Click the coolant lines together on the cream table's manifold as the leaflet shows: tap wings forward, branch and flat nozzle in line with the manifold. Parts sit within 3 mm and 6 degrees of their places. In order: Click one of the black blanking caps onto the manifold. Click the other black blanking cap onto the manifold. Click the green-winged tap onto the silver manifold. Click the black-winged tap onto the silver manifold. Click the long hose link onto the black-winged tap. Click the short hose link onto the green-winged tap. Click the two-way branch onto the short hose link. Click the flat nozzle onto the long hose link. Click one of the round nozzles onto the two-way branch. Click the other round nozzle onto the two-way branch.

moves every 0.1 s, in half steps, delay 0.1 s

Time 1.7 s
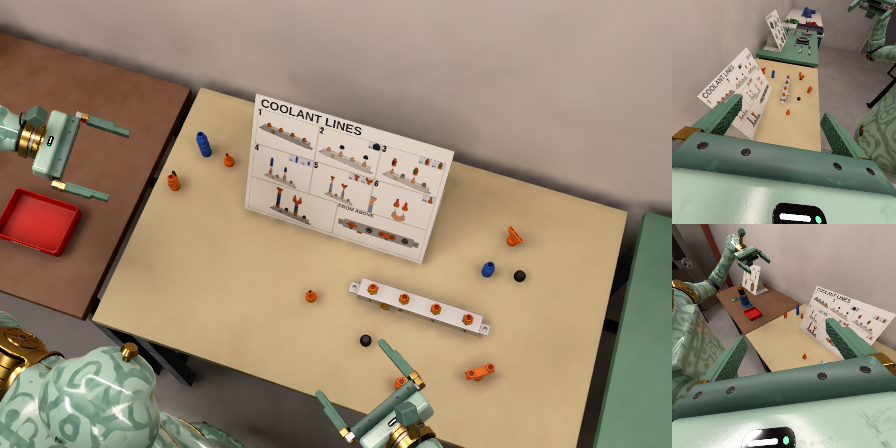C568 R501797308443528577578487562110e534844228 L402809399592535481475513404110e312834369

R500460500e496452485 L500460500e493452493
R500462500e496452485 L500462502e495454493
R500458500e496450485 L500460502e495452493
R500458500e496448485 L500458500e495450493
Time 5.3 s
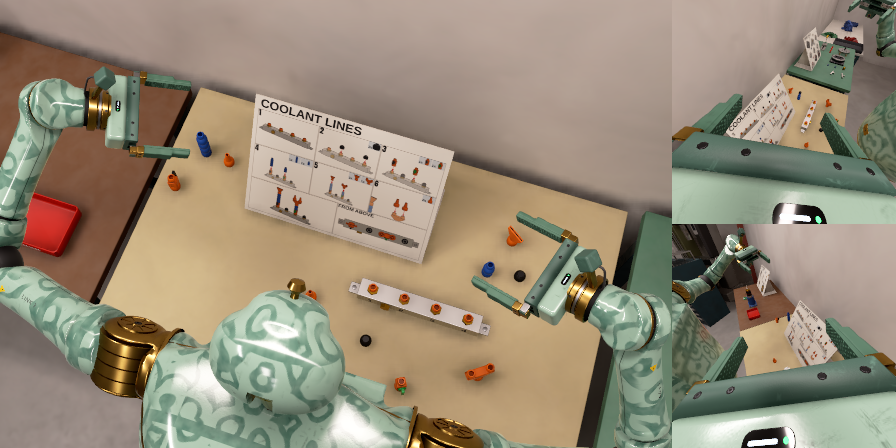C568 R556778348425528559559489580110e608818270 L436790409593535506501513401110e354808352

hold
hold
hold
hold
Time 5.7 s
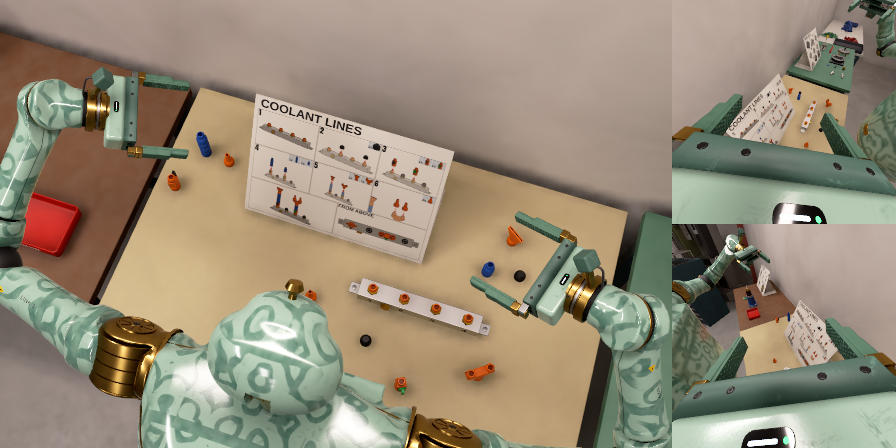C568 R555778348425528560559489580110e608818270 L436790409593535506501513401110e354808352

hold
hold
hold
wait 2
R498498502502498502500
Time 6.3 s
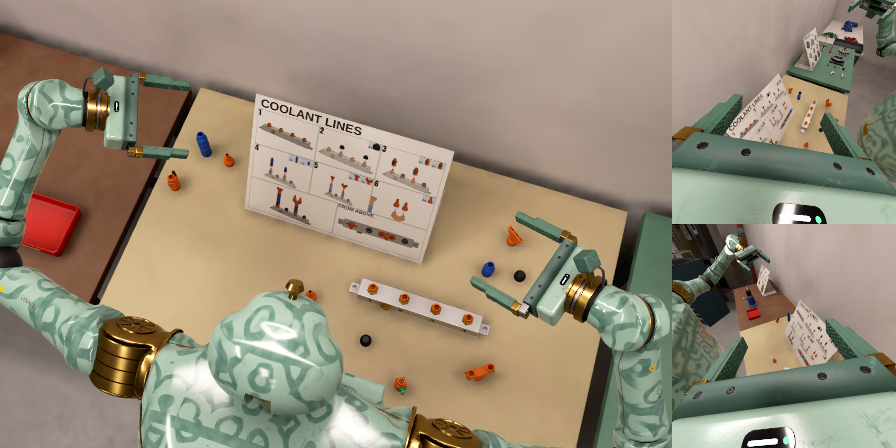C568 R555778348425528560559489580110e608818270 L436790409593535506501513401110e354808352

R495496508504496504500e500502500
R492494513507496509500e500502500
R490492521513494513500e498506500
R489490529516494520500e496510502
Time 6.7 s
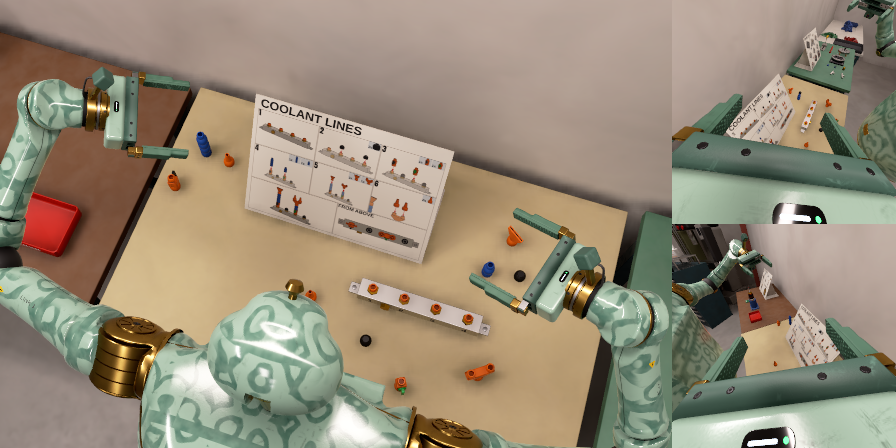C568 R554777350422523559558488581110e607818270 L436790409593535506501513401110e354809353

R490488537517496526500e496510504
R497490546519500530500e496514504
R506492557518504536500e496516504
R518500568518512540500e494516503
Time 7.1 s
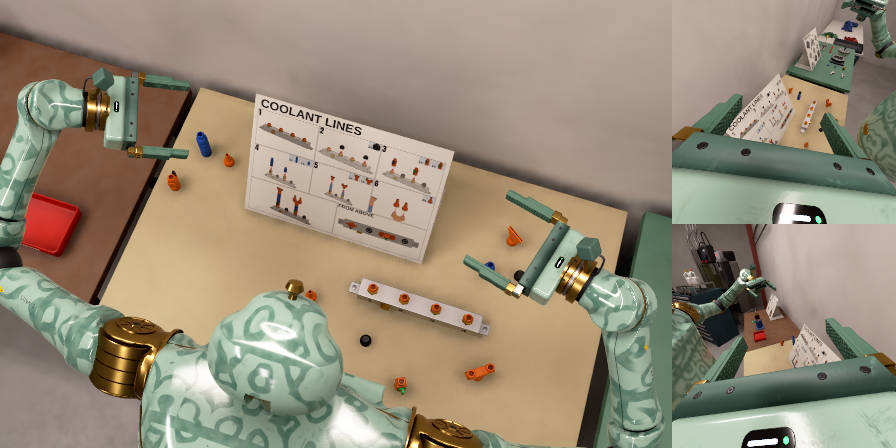C568 R552775357419504558557489581110e607820271 L436790409593535506501513401110e354809352

R531512580513524542500e492518503
R546534588505534541500e492520501
R562560596498542540500e492520501
R574592597488550535500e490520499
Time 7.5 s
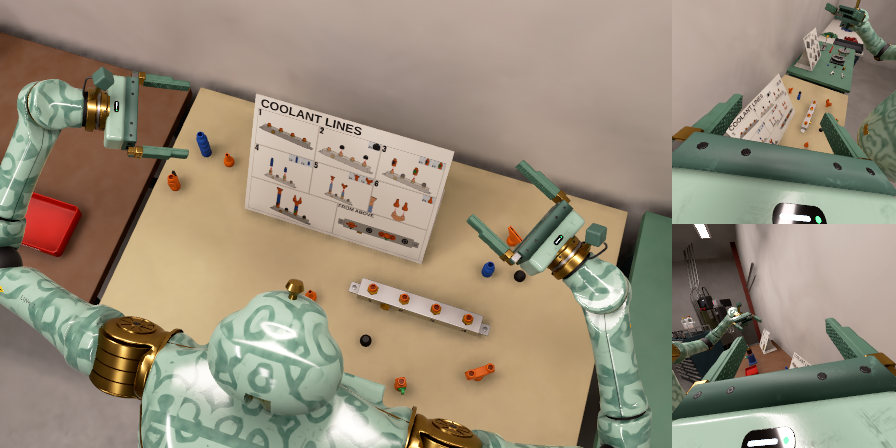C568 R558777373431476568570501571110e605823272 L436790409593535506501513401110e354808352

R580628594475556527500e490520499
R582664580464560520500e490520497
R578692559454560511500e492518497
R571714534445556502500e492516495
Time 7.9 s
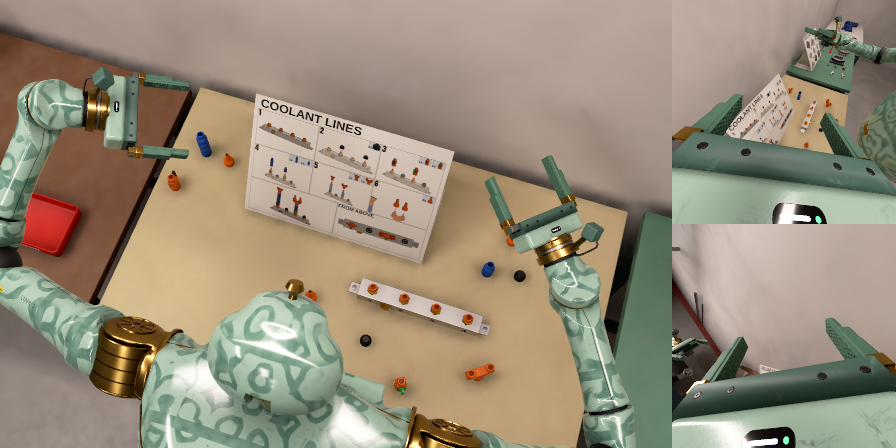C568 R574803393467478592589526538110e603828272 L436790409593535506501513401110e354808352

R560726505438548495500e492514495
R547724477435542491500e492512495
R535714454433534486500e492510497
R523694436435526485500e494510497
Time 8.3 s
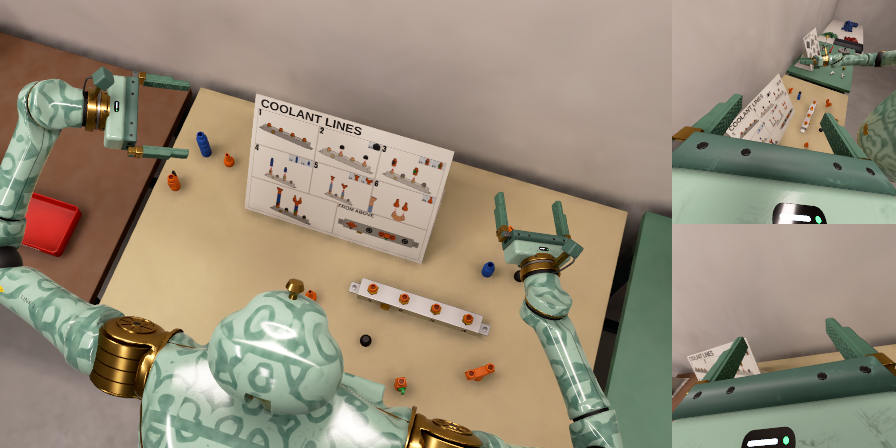C568 R587848396502518598595530493110e601832271 L436790409593535506501513401110e354808352

R514668425439518485500e496508498
R509640424445512486500e496506498
R506606432455506487500e496504500
R502576446467504490500
